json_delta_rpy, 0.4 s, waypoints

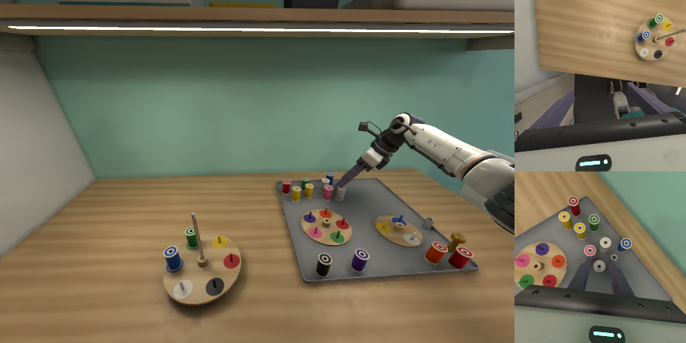R 613 -533 85, 41 23 -88, 49 -87 0, 42. L 370 269 297, 0 0 -100, 0 -100 0, 128. Base. Head -20 30. Camera 155 -31 471, 81 -29 -50, -34 -94 0

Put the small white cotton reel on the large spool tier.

{"right": {"position": {"x": 0.4, "y": -0.1, "z": -44.6}}, "head": {"pan": 0.1, "tilt": 0.1}}
